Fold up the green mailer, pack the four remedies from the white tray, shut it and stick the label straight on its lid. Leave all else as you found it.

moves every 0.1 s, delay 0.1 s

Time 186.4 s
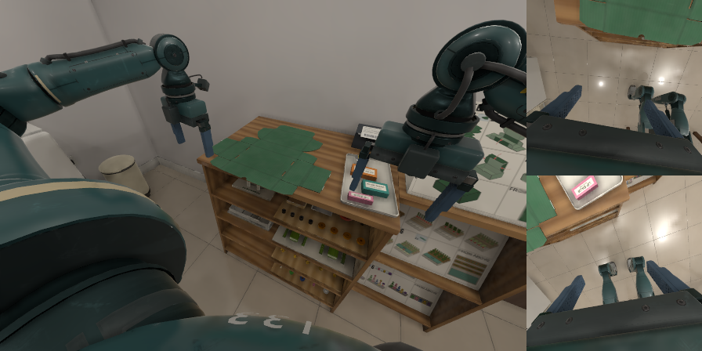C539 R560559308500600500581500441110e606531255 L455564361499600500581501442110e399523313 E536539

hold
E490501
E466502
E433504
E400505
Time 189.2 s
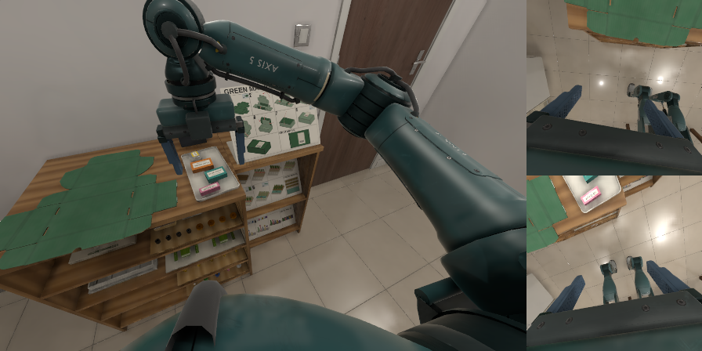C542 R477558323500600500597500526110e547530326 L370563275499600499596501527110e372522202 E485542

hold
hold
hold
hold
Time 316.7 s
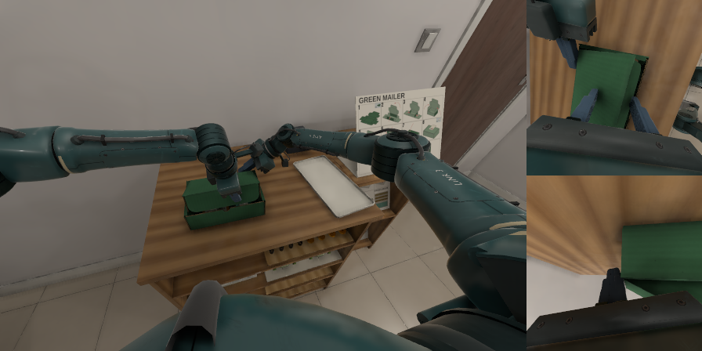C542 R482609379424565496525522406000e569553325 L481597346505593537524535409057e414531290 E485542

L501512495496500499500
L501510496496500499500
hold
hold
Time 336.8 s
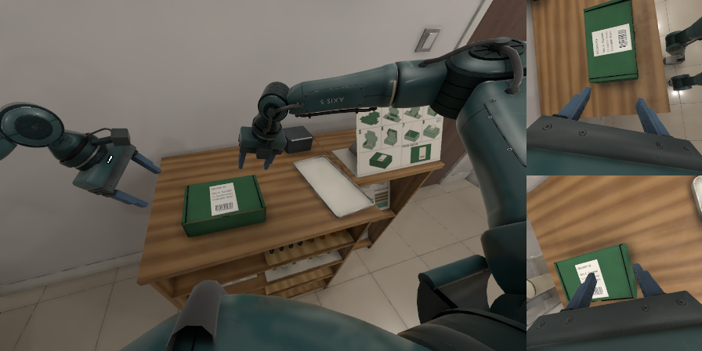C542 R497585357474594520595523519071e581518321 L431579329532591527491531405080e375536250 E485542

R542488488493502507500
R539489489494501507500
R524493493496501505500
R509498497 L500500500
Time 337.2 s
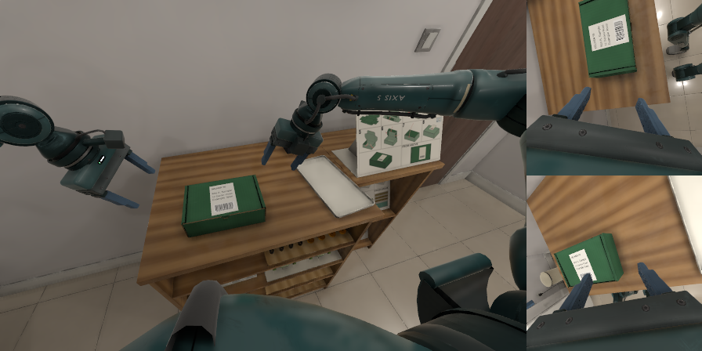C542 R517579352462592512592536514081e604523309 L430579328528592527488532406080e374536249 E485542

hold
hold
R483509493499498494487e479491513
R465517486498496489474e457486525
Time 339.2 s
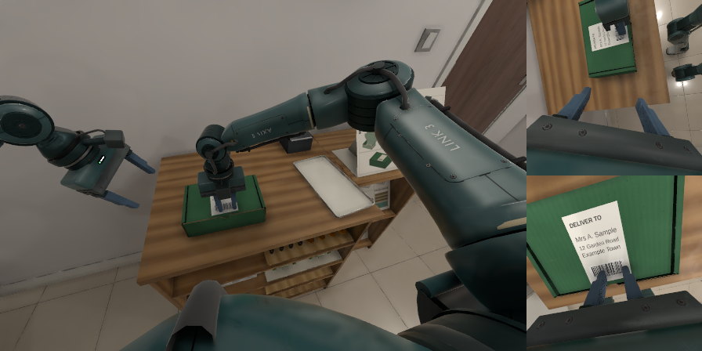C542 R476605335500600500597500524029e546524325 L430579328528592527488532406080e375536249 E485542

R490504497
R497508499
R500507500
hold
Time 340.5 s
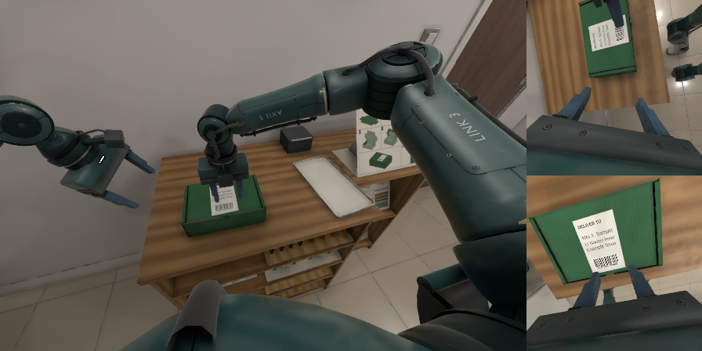C542 R480593336496600502597503523051e551519325 L430579328528592527488532406080e375536249 E485542

R543483511502502507500e556493492
R544483511502502507511e556494488
R544483510502502506500e554499485
R544483511502502506511e553503482
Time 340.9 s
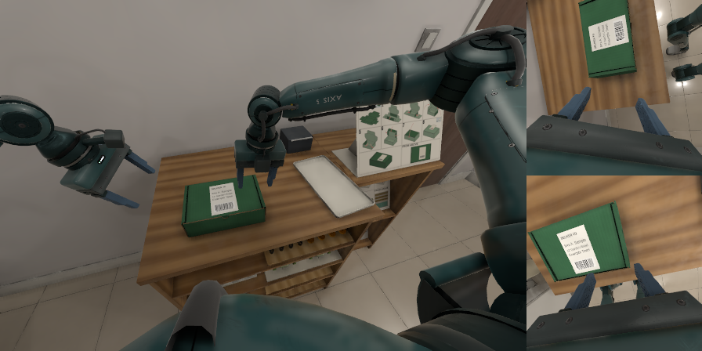C542 R502585341485599506597514520071e581515320 L430578328528592527488532406080e375536249 E485542

R543483511502502507500e550506479
R541484510501502506500e546506477
R526491506501501504500e526504485
hold
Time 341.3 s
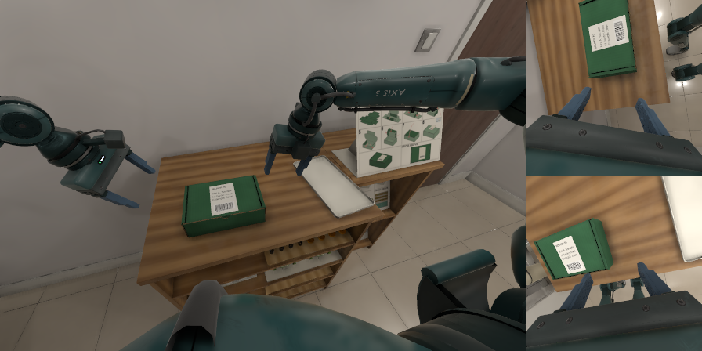C542 R517579345476597508596522518080e597517313 L430579328528592527488532406080e374536249 E485542

hold
hold
hold
hold
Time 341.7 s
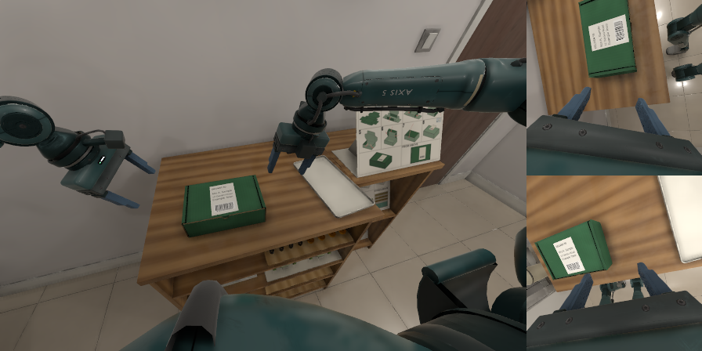C542 R518579345476597509596522518080e599517311 L430579328528592527488532406080e375536249 E485542

R500500500
hold
hold
hold
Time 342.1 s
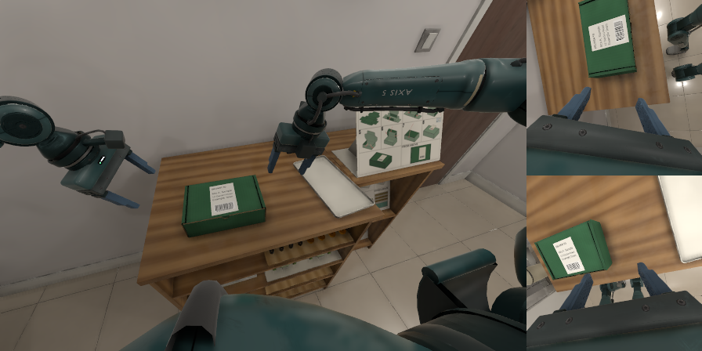C542 R518579345476597509596522518080e599517311 L430579328528592527488532406080e375536249 E485542

hold
hold
hold
hold
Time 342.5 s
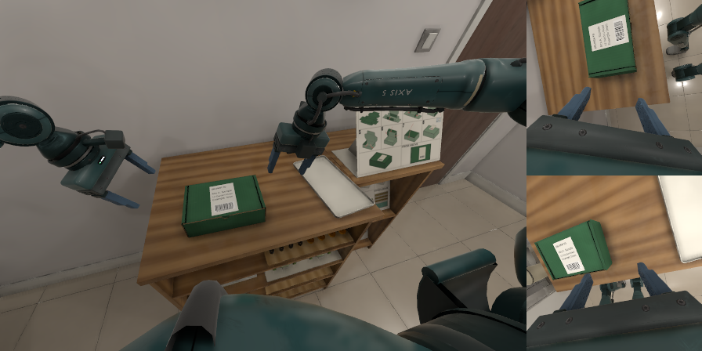C542 R518579345476597509596522518080e599517311 L430579328528592527488532406080e375536249 E485542

done
